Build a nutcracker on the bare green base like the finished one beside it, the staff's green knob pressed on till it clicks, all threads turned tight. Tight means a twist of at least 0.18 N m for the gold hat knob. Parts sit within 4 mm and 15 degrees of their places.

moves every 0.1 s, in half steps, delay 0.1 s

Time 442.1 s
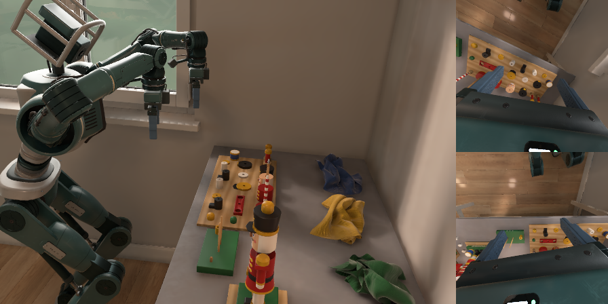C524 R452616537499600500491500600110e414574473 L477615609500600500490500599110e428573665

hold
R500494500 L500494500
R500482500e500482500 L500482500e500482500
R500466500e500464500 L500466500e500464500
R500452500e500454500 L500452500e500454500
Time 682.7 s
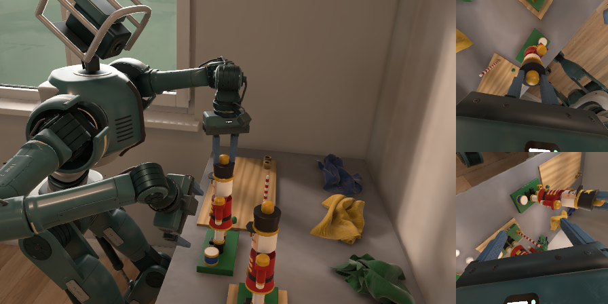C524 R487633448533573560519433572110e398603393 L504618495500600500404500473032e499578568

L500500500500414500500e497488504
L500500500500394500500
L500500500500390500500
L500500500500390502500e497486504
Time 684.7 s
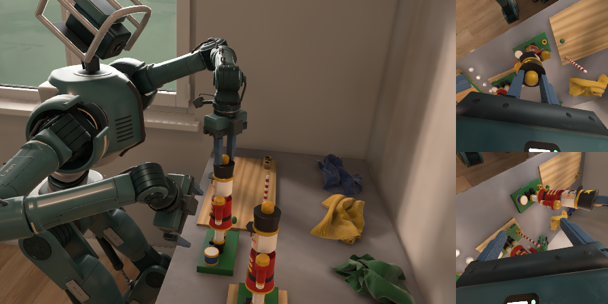C524 R487633448533573560519433572110e398603393 L504618495501600499563500578032e494563570

L500500500500390502500e487476495
L500500500500388502500
L500498500500390500500
L500500500500390500500e483474495
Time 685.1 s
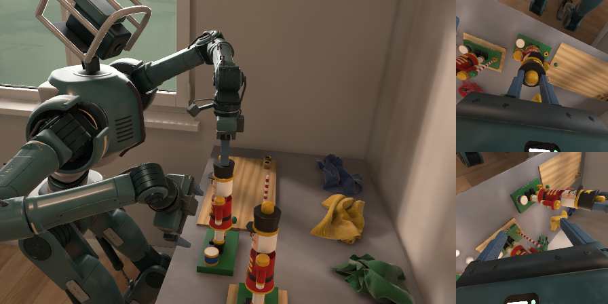C524 R487633448533573560519433572110e398603393 L504618495501600500477500597032e491557569

L500500500498390500500
L498500500498390502500
L498500500500398502500e481474492
L500500500500434500500
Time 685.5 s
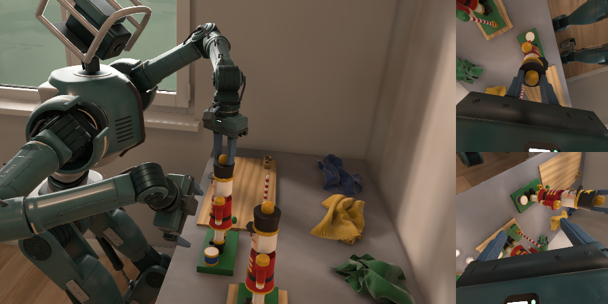C524 R487633448533573560519433572110e398603393 L504618495501600499419501559032e488553568

hold
hold
L502500500500500500484
hold
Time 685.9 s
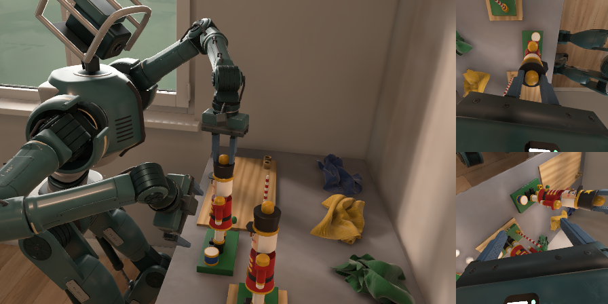C524 R487633448533573560519433572110e398603393 L504618495501600500406501533032e486550567

hold
hold
L500500500500508500500
L500500500500546500500
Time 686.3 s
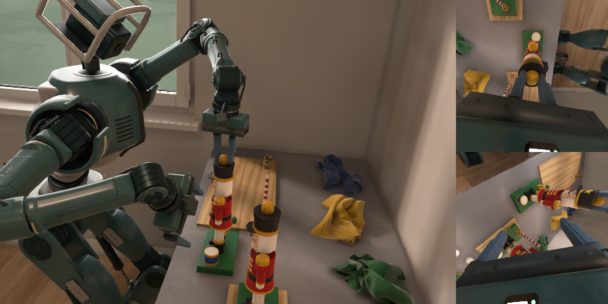C524 R487633448533573560519433572110e398603393 L504618495501600500406501534025e486550567

L500500500500586500500
L500500500500606500500e517524505
L500500500502608500500
L500500500502610498500
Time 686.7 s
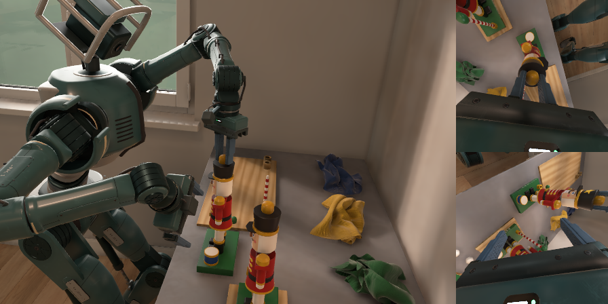C524 R487633448533573560519433572110e398603393 L504618495501600499435501576025e489554569

L500500500500610498500e515524505
L500500500500610500500
L500500500500610500500
L500500500500610500500e512522502
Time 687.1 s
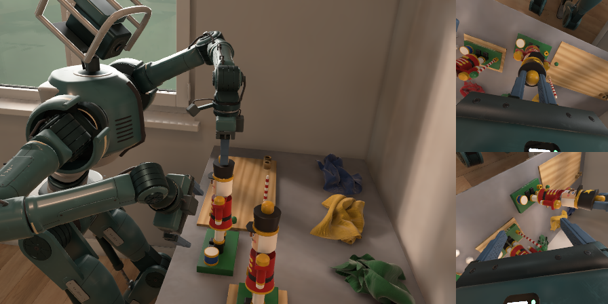C524 R487633448533573560519433572110e398603393 L504618495501600499519500598025e493561570

L500500500500610498500
L500502502500612498500
L500502502500612498500e508518500
L500502500502610498500
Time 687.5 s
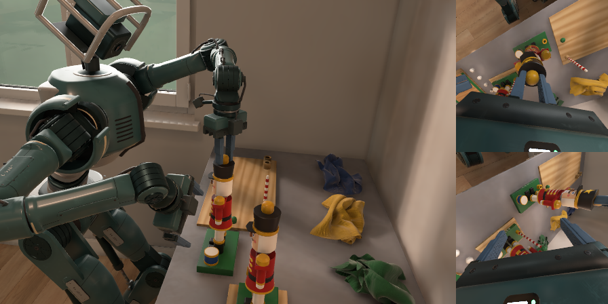C524 R487633448533573560519433572110e398603393 L504618495501600499578500562025e495565570

L500502500502610498500
L500502500502612498500e506518499
L500502500500610500500
L500502500500610500500
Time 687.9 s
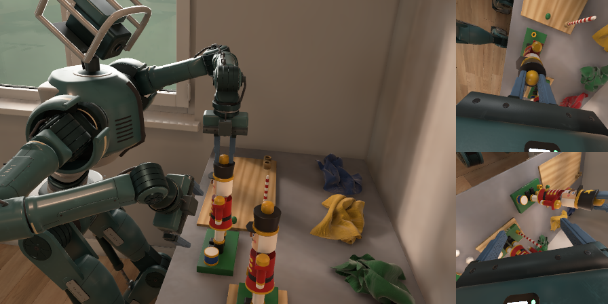C524 R487633448533573560519433572110e398603393 L504618495501600499599499486025e496568570

L500502500500612498500e504514499
L500500500500612498500
L500500500500606498500
L500500500500582500500
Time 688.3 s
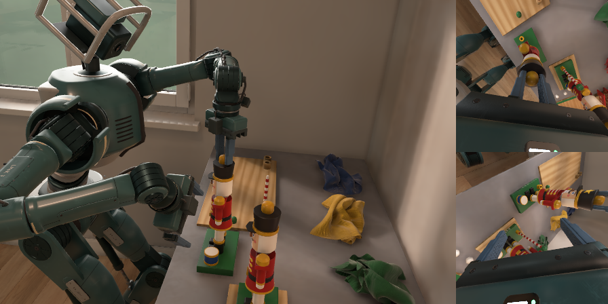C524 R487633448533573560519433572110e398603393 L504618495500600499558499419024e497572570

L500500500500556500500
L500500500500540498500e500498500
L500500500500536498500
L500500500500538500500
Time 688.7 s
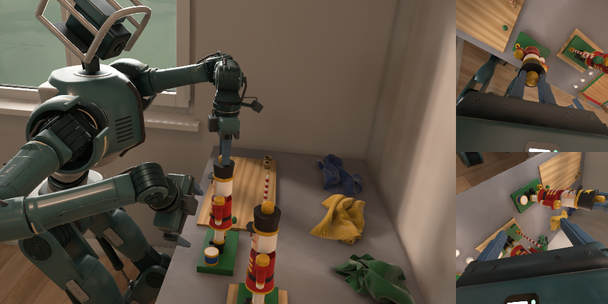C524 R487633448533573560519433572110e398603393 L504618495500600499516499401024e498574569

L500500500500538500500
L500500500500538500500
L498500500500538500500
L500500500500536500500
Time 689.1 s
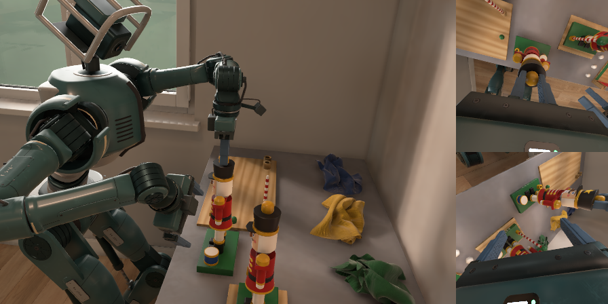C524 R487633448533573560519433572110e398603393 L504618495500600499485499401024e498576569

L500500502500536500500
L500500502500538500500e500498502
L500500500500542498500
L500500500500566498500
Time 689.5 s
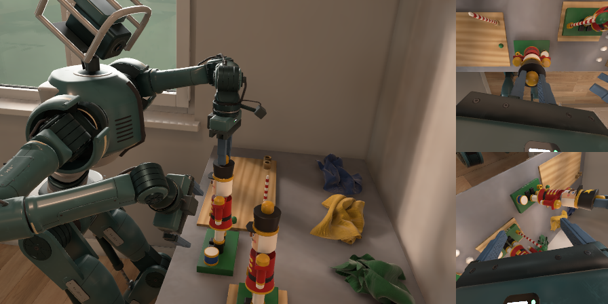C524 R487633448533573560519433572110e398603393 L504618495500600499463499407024e498576569

L500502500500594498500
L500502500502610500500e502512500
L500500500500496500500
hold
